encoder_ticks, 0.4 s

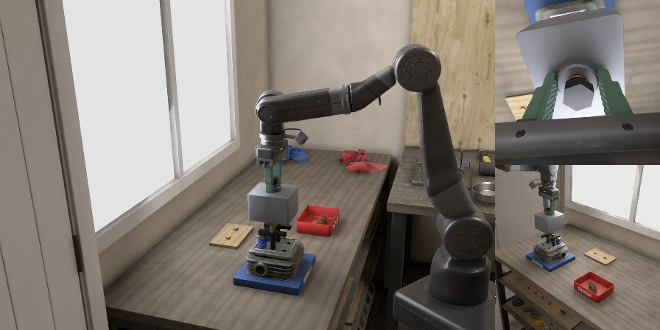R joints -46 26 73 0 81 -164, 449 309 279, 0 0 -100, -50 86 0, 43. Torso joints 438. Base. Camera -633 1105 785, 79 -52 -31, -56 -83 -4
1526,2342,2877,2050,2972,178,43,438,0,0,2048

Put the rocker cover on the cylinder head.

1534,2361,2925,2048,2904,169,33,438,0,0,2048
